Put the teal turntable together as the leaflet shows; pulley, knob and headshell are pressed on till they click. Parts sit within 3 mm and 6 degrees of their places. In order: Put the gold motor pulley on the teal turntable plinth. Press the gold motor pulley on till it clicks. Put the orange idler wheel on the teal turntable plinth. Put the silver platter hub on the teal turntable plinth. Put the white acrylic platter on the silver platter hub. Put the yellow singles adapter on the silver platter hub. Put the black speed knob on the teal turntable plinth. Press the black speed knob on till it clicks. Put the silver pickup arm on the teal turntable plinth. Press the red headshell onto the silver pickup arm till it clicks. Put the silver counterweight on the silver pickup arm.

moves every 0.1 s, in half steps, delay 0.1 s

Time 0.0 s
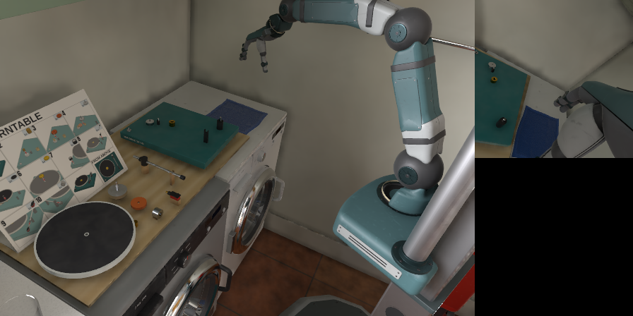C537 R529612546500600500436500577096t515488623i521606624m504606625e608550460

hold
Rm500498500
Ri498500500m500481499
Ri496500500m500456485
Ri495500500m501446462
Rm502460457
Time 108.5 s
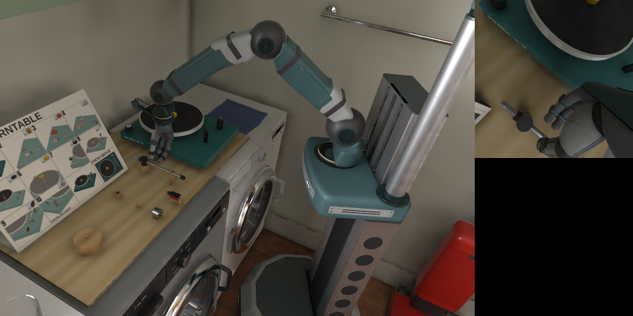C537 R451681490471580447538560570022t515528624i524565625m506564626e532571485

R493518489t500504500i500495500m500495500
R497510495500498500500t500504500i500495500m500495500
Rt500504500i500495500m501495500
Rt500504500i500495500m501494500
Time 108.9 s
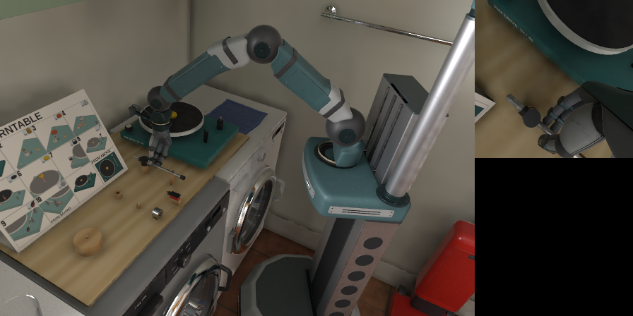C537 R450685488473580446537560571011t515533624i524559626m506558626e529574484

Rt500504500i500494500m500494500
Rt500501500i500499500m500498499
Rt501507497i499497498m499496497
Rt501515495i498494497m499493496
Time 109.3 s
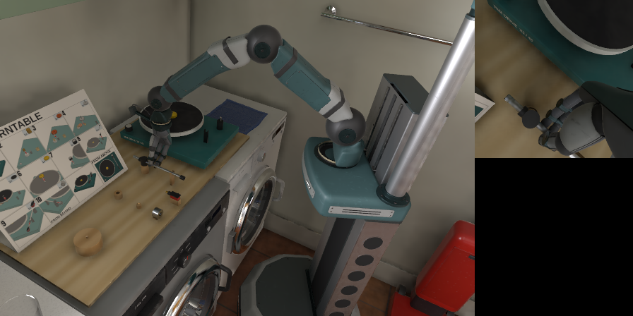C537 R450685488473580446537560571007t515534625i524556626m507556626e529574484

Rt502519493i498491496m499491495
Rt502517494
Rt502517494m499490495
R500496500
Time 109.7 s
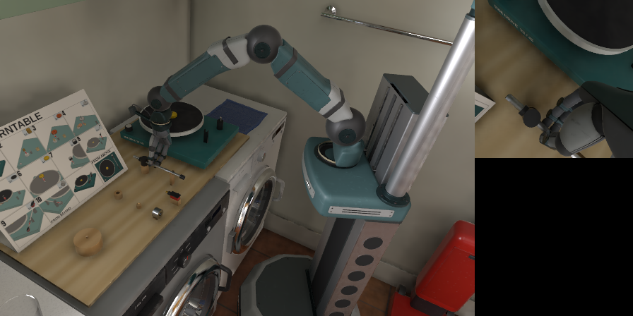C537 R450685488473580446536560571004t515536624i524555625m506555625e529574484

R500482500
R502466502500502500500
R510448508500510500500
R523436521500518500500
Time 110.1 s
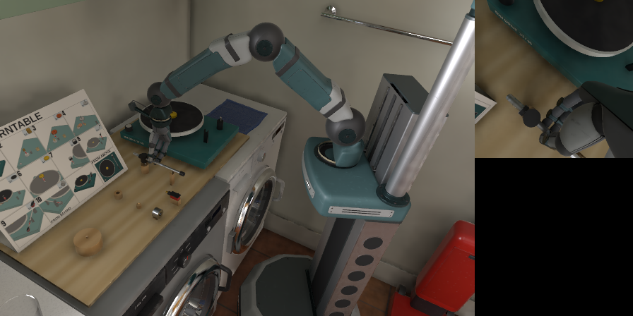C537 R451680488472580447537560571004t515536624i524555625m506555625e530573484

R547430545500534500500
R571434566500550500500
R586444579500562500500
R591456584500568498500
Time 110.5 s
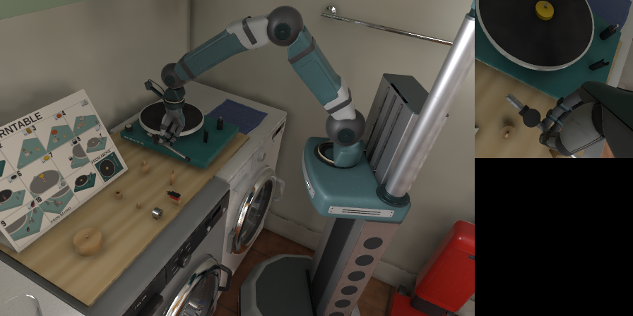C537 R461666499458580457555560558004t515536624i524555625m506555625e541562486

R593468585500574498500
R594476587500578498500
R596482589500580498500
R594488589500580498500
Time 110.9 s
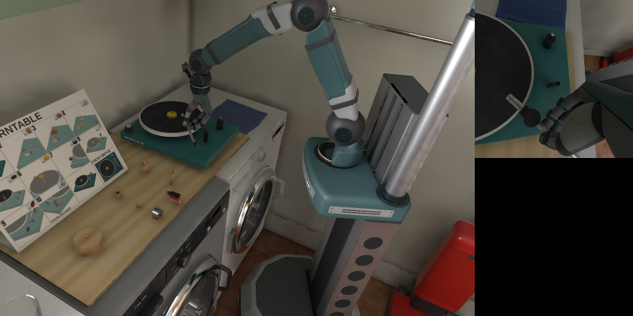C537 R479660517442580483577560522004t515536624i524555625m506555625e556552489

R592496588500578500500
R590506586500572500500
R579516576500560498500
R561526562500548498500
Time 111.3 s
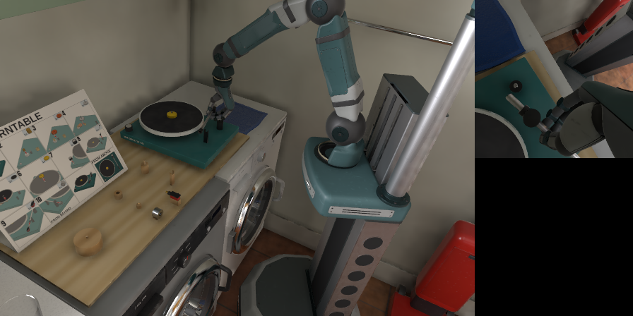C537 R498660536441580515577560481004t515536624i524555625m506555625e566548492

R538532539500532500500
R519532518500516500500
R506520507t501518493m500492496
R500506502
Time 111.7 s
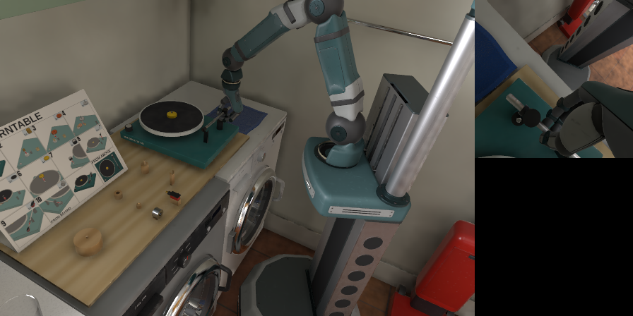C537 R505666543445580525573560466004t515536624i524555625m506555625e566549496

hold
hold
hold
R491504506500500498500
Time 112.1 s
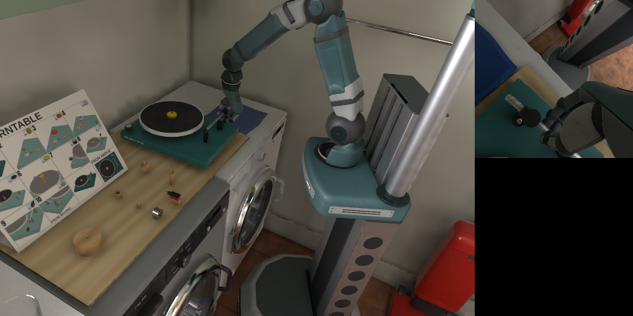C537 R505666543445580525573560466004t515537624i524555625m507555625e566549497

R484510512497500497500
R481516515497500495500
R483516514497500497500
R490520509
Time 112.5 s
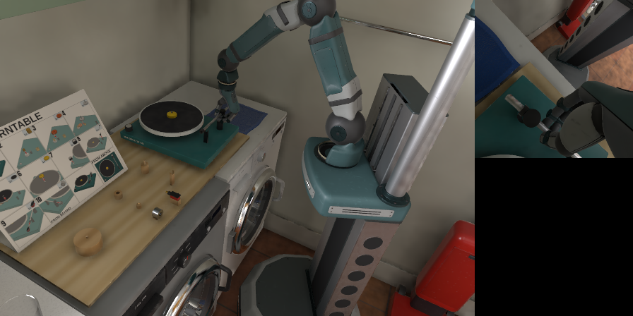C537 R502668546448582524574557465004t515537624i524555625m507555625e562552499

R497524503
R500526500
R500524500
R500516500
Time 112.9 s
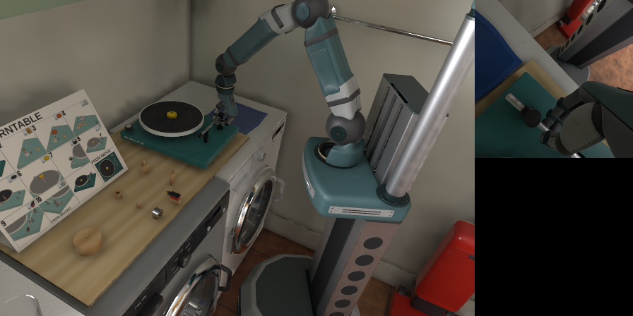C537 R501673546448582524574557465004t515537624i524555625m507555626e559554502

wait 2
Rt501513496i499493498m499493497
Rt500504499i500498499m500497499
Rt500499500i500501500m500501500
Rt500497500i500503500m500503500
Rt500496500i500505500m500505500
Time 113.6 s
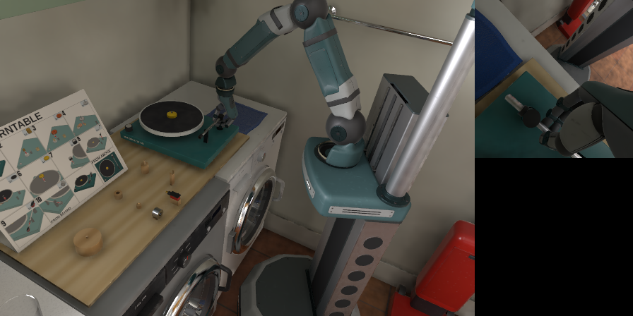C537 R501674546448582524574557465006t515535624i524556625m507556626e558555502

Rt500494500i500507500m500508500
Rt500497500i500505500m499505500
hold
hold
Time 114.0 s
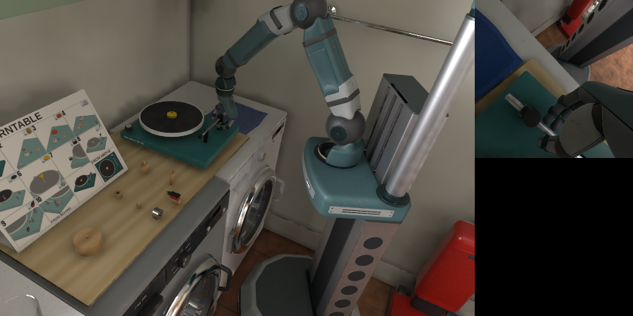C537 R501674546448582524574557465018t515530624i524563625m507563626e558555502

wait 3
R500498500
R505490497
R511482493
R515478493500502500500
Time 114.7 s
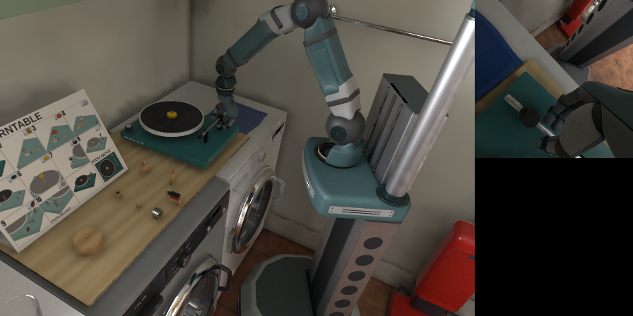C537 R502673546448582524574557465019t515530624i524563625m506563626e559554502

R513480495
R508488498
hold
hold
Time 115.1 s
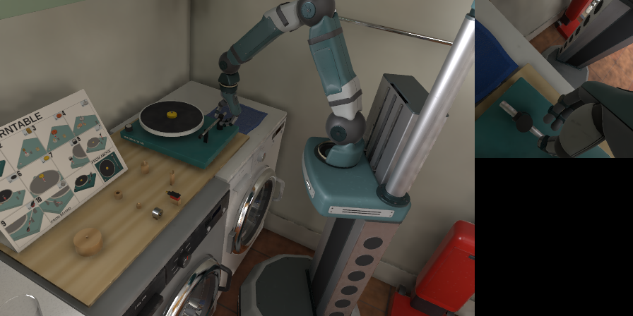C537 R504670545448582524574557465019t515530624i524563625m506563626e562552500

hold
Rt515517497i496484496m498483492
Rt522524492m499479488
Rt520521493m500484490
Rt515512493
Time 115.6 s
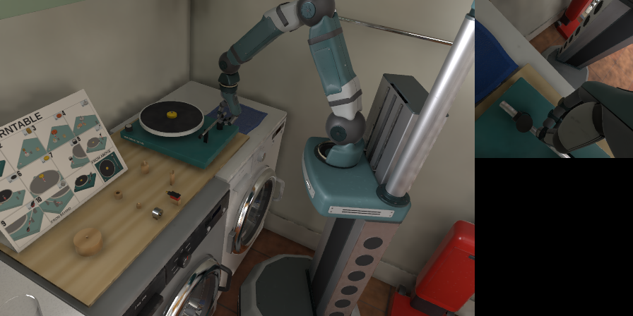C537 R504670545448582524574557465000t528542622i521552623m505549619e562552500

Rt512505495
Rt511502496
Rt509501497
Rt508501497
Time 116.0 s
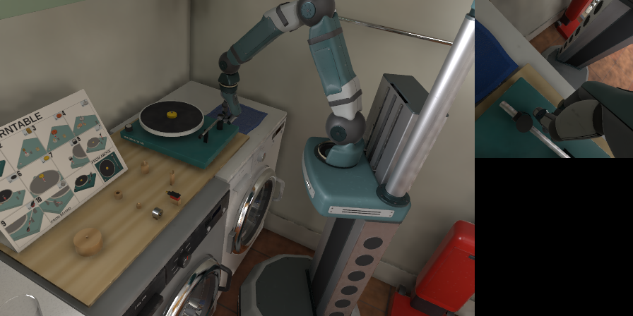C537 R504670545448582524574557465000t547554614i520547621m505543614e562552500

Rt507501497
Rt507501497
Rt506501497
Rt505501497
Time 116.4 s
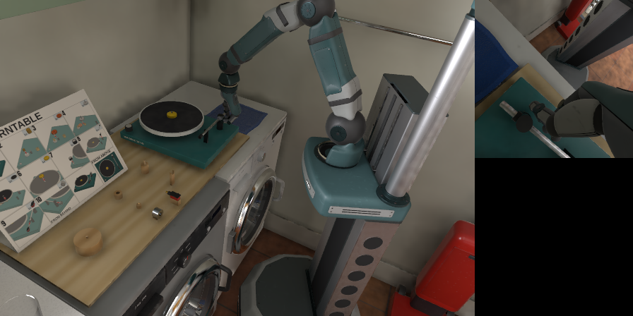C537 R504670545448582524574557465000t556555611i520547621m505543614e562552500

R500498498500498500500
R498486490500484500500t502500499
R495476479498468500500
R491474461498444500500
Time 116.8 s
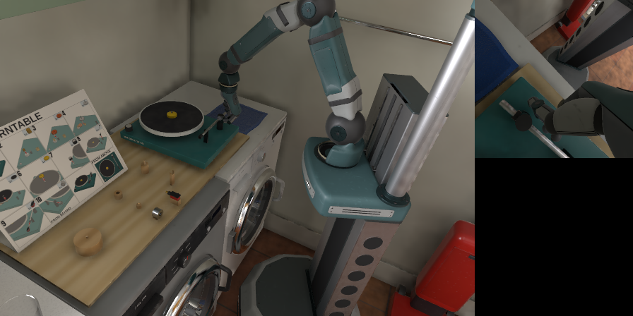C537 R504669544447582522575557467000t561556608i520547621m505543614e563552499

R486478448498428502500
R483484444498416502500
R483490444498414502500
R482494449498412500500
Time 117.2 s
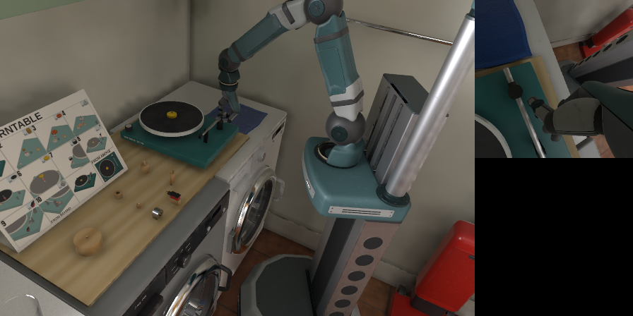C537 R501665534442581495581558504000t562556608i520547621m505543614e566549495

R481496451498412500500
R481498453498412502500
R481498455498414502500
R482498457498414502500
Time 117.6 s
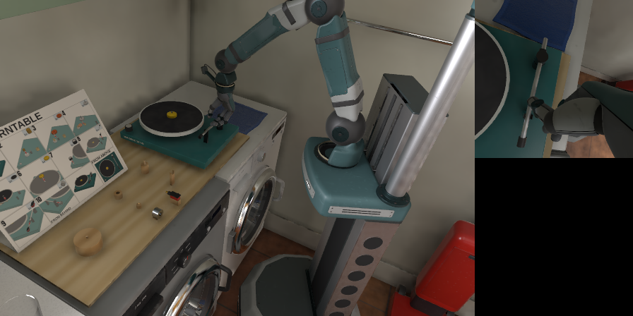C537 R498664522456580461563559550000t562556608i520547621m505543614e565548492

R480500457498412500500
R480500455498410500500
R480500455498410502500
R480500455498410502500
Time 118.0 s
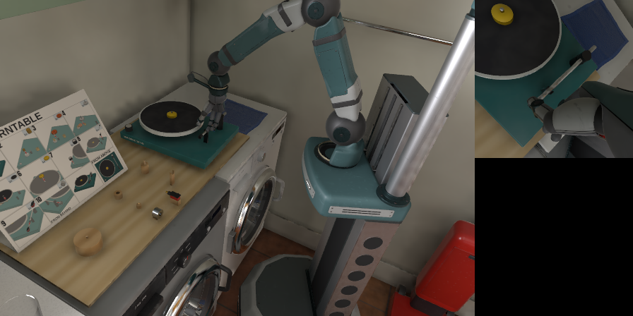C537 R495664512487579441522561576000t562556608i520547621m505543614e562549491

R480502455498410502500
R479502453498408502500
R481502453498406502500
R483504453498406500500
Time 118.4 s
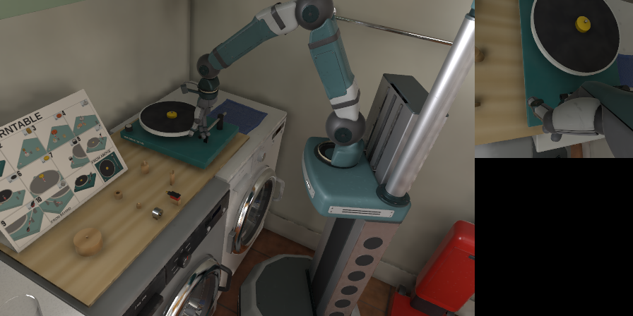C537 R492664503524579444471561573000t562556608i520547621m505543614e558551489

R483504451498406500500
R482504449498406500500
R484504448498406502500
R486504450498404502500
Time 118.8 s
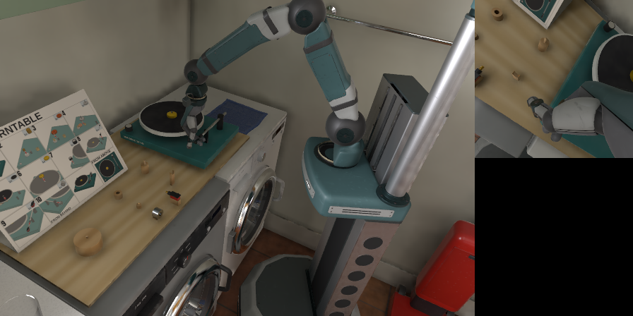C537 R490665494554579470432562539000t562556608i520547621m505543614e553553485

R488504449498404500500
R488504447498404500500
R488506447498404500500
R490506447498404500500
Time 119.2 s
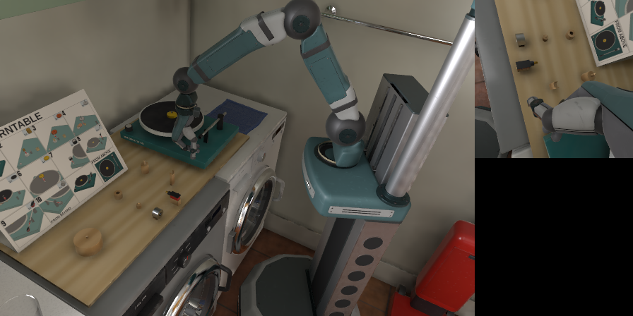C537 R487665484560579510422561486000t562556608i520547621m505543614e549555479

R492506448498404500500
R494508448498404500500
R494508448498404500500
R494510448498406500500
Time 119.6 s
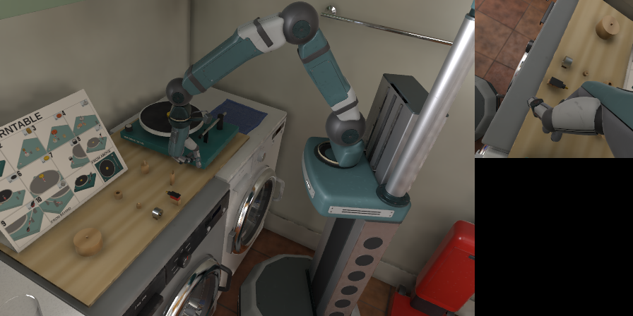C537 R484667475540579546449561439000t562556608i520547621m505543614e547556473

R495510450498406500500
R494512448498406500500
R492514448498406500500
R490518447500406500500
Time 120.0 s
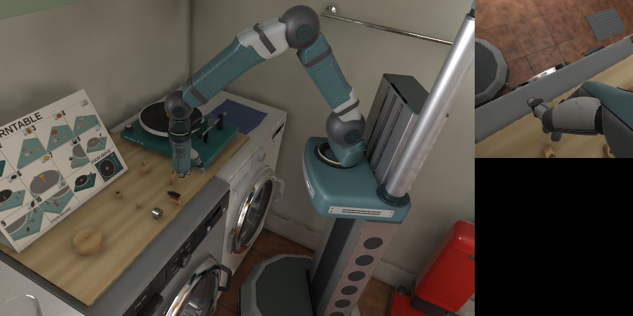C537 R482669465503580560498560420000t562556608i520547621m505543614e547557467

R488522447500408500500
R486528448500412500500
R483532451498420502500
R486536466500440500500
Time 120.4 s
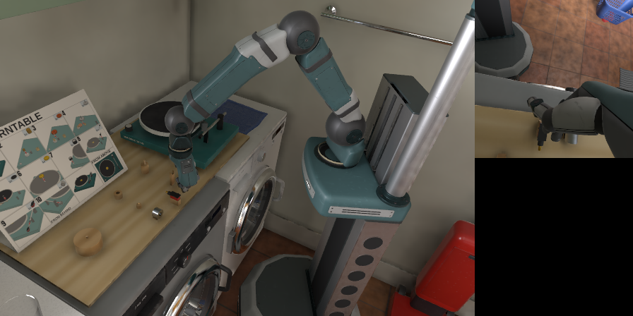C537 R478673453466580549547560435000t562556608i520547621m505543614e546558461

R488532482500460500500
R494520493500480500500
R498506498
hold
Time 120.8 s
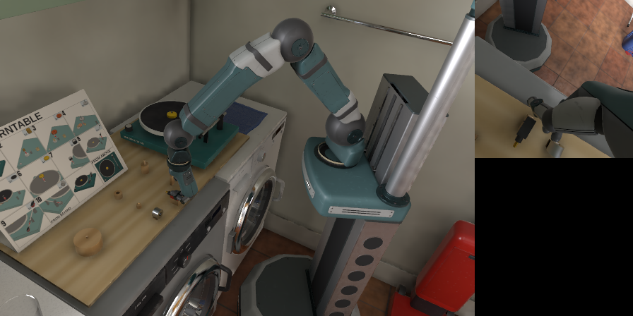C537 R475680448452580536565560453000t562556608i520547621m505543614e543562459

R500500502500500500500
R498502502
R486510509500502500500
R473520516500504500500
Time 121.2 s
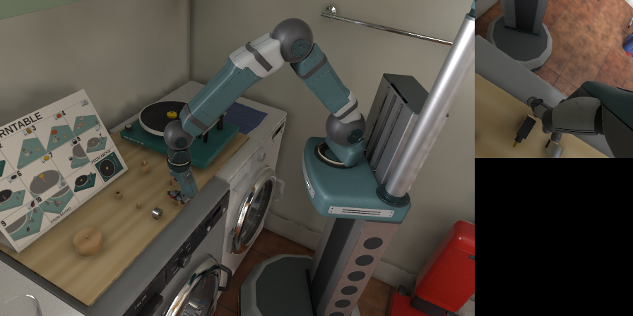C537 R475680448452580536565560453000t562556608i520547621m505543614e543562459

R468530520500506500500
R471536517
R482536510
R493530504500502502500
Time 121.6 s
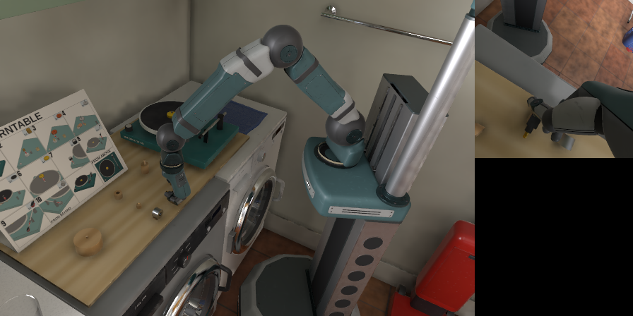C537 R469685451453580537563560451000t562556608i520547621m505543614e537567459

R503520503
R508512506500502500500
hold
hold
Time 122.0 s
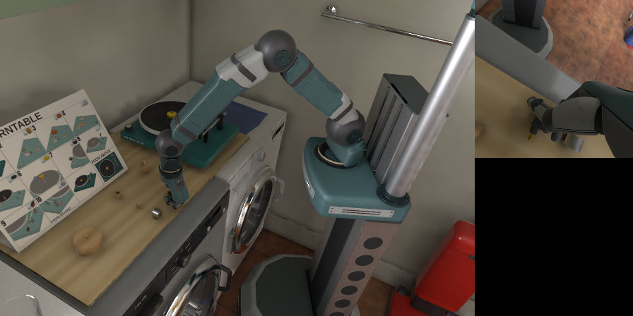C537 R469690452453580538563560450000t562556608i520547621m505543614e535569459

hold
Rt495499503
hold
Rt495499503
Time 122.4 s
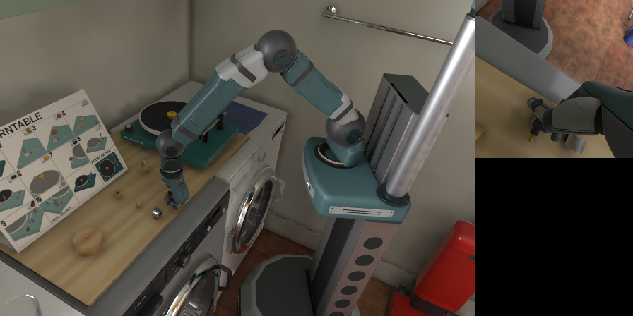C537 R469690453453580538563560450000t559555609i520547621m505543614e534569459

Rt495499503
Rt495499502
Rt495499502
Rt495499502
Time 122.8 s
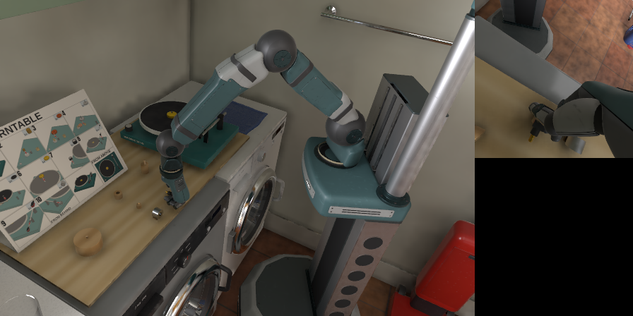C537 R469690453453580538563560450000t554554613i520547621m505543614e535569459

Rt495499503
Rt495500502
Rt495501502
Rt495502501
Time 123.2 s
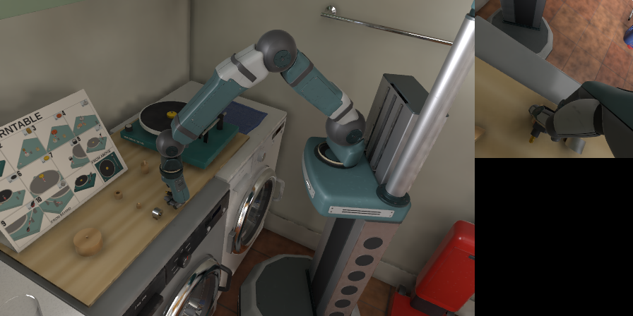C537 R469690453453580538563560450000t552552614i520547621m505543614e535569459

Ri501500500
R500498502
R500488502
R500472502500502500500
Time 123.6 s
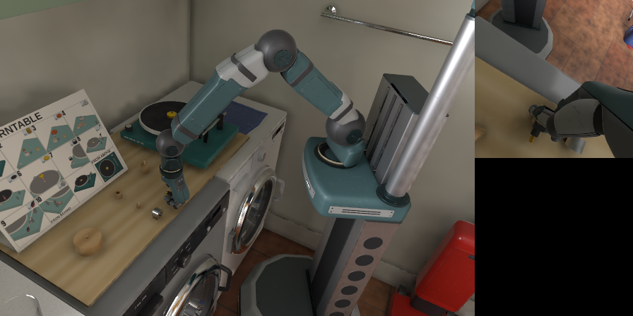C537 R469690453453580538563560450000t552553615i521548622m505543614e535569459

R500452510500512500500
R501438524500524500500
R506430552500542500500
R510428578500560500500
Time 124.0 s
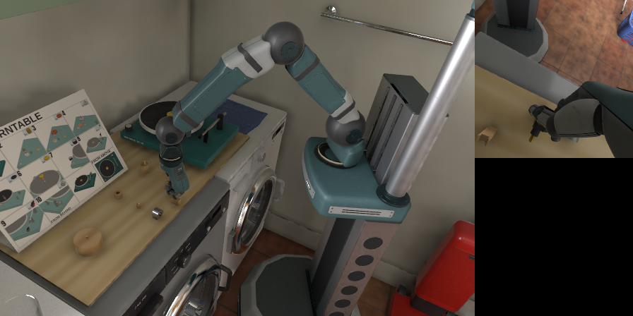C537 R470680456458580543557560443000t552553615i521549622m505543614e538565461

R512438598500576500500
R510450608500584500500
R510464617500590500500
R511472621500592500500
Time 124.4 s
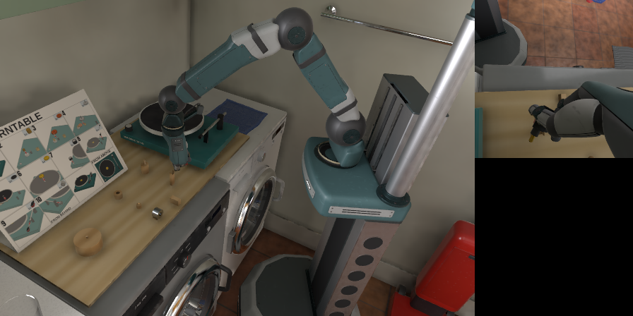C537 R473668477486580558519560422000t552553615i521549622m505543614e544559471

R512486624500590500500
R511496621500584500500
R512512604500570500500
R511526582500552500500
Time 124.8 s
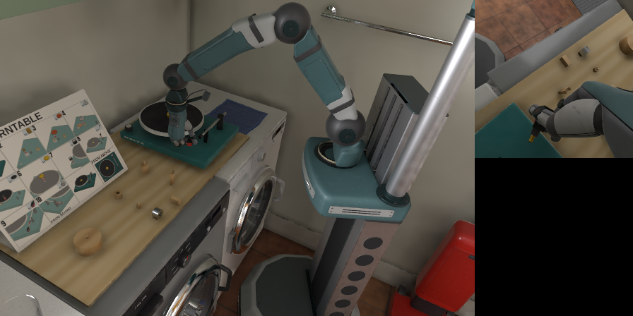C537 R477665502522580556470560426000t552553615i521549622m505543614e544559482

R505530548500530500500
R503530522500514500500
R501518504
hold
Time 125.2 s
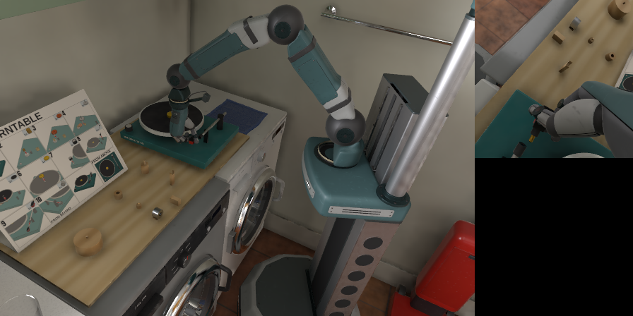C537 R478671511533580550456560433000t552553615i521549622m505543614e542562488

hold
hold
R501506504500502502500
R504514507501504504500
R507516511501506504500
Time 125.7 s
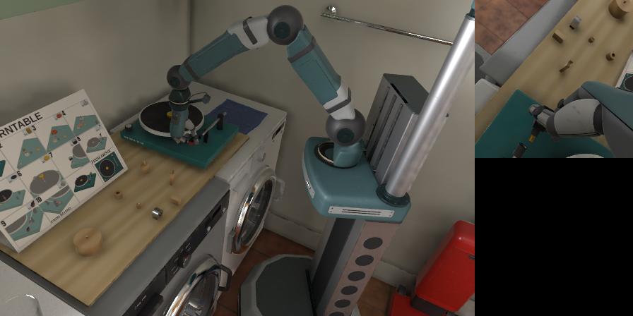C537 R479672511533580550455560434000t552553615i521549622m505543614e541562489

R506512509501504504500
R506506509501504504500
R504502507
R502500508500502500500
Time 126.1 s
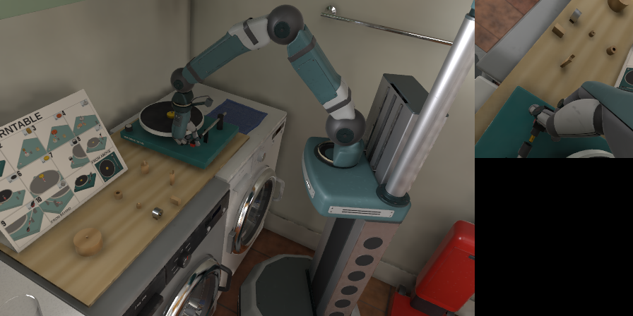C537 R480674513532580550452559435000t552553615i521549622m505543614e542562489

R502500508
R502500510500502500500
R504500507500502500500
R503500505
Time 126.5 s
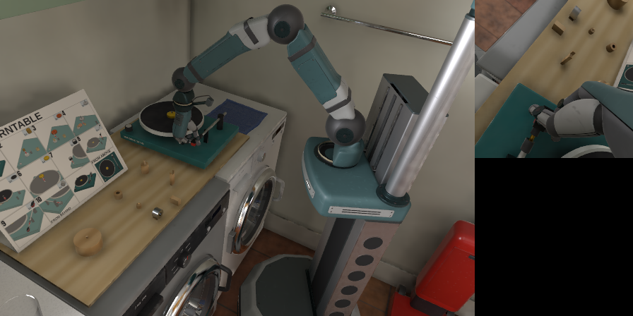C537 R480675514533580549451559436000t552553614i521549622m505543614e542562490

R500500502
hold
hold
R501500504
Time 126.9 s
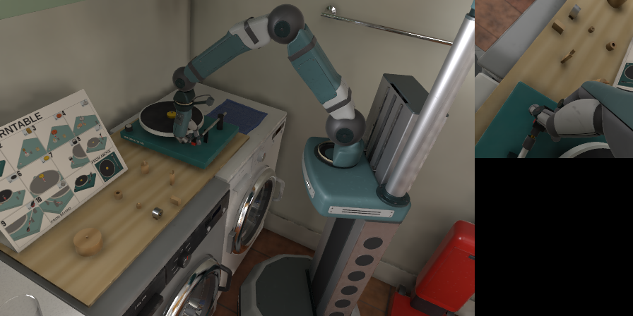C537 R481675515533580549451559436000t552553614i521549622m505543614e542562490

R504500507500502500500
R504500507
R501500506500502500500
R501500504
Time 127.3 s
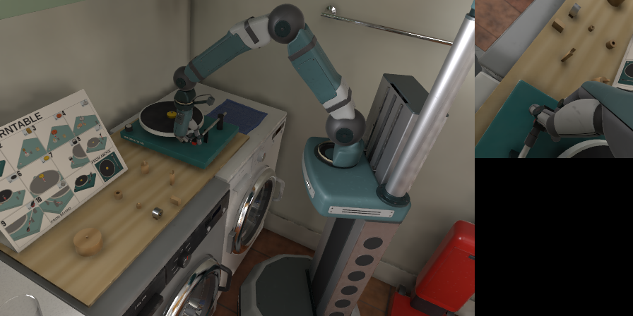C537 R481675516534580549450559437000t552553614i521549622m505543614e542562491

R501500504
R501500504
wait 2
R500500500
R499500496
R497500495500498500500
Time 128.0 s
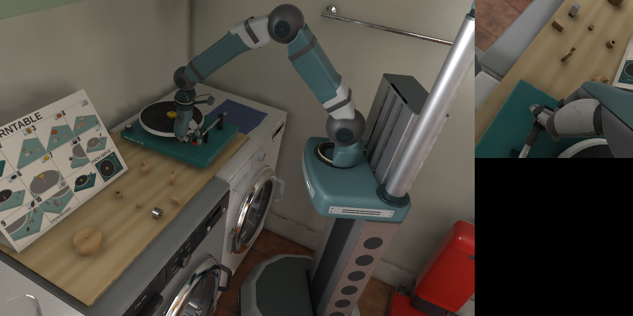C537 R481675516534580549450559437000t552553614i521549622m505543614e542562491

R497500495
hold
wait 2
Rt508504496
Rt513505492
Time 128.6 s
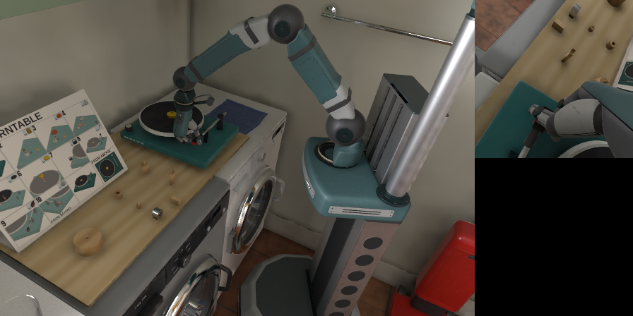C537 R481675516534580549450559437000t552552615i521548622m505543614e542562491

Rt513504492
Rt511503492
Rt504501497i500499500
Rt500500501
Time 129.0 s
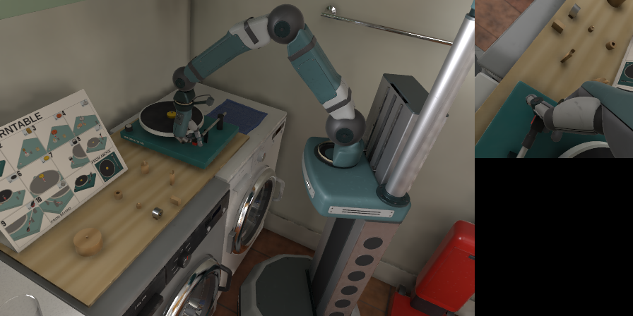C537 R481675515534580549450559437000t567557606i521548622m505543614e542562490

Rt497499502
Ri500499499
hold
hold
R498490502i500499500
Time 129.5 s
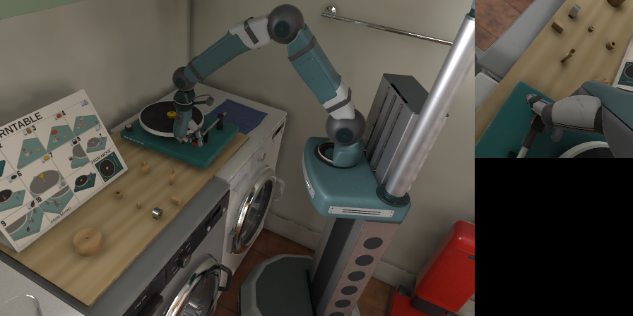C537 R481675515534580549450559437000t566557607i521547621m505543614e542562490

R495478503
R494464501
R497456495
R498456490500498500500
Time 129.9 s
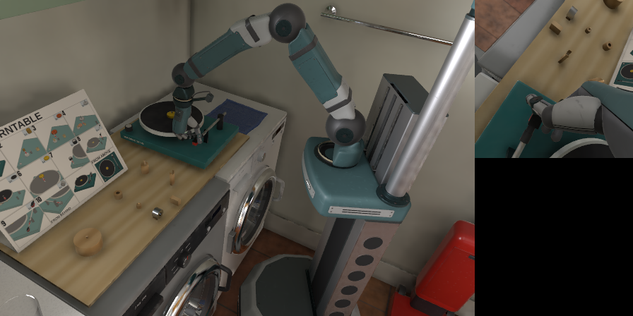C537 R480670516534580549450559437000t566556607i521546621m505543614e544560490

R498464490
R499480494500498500500
hold
hold
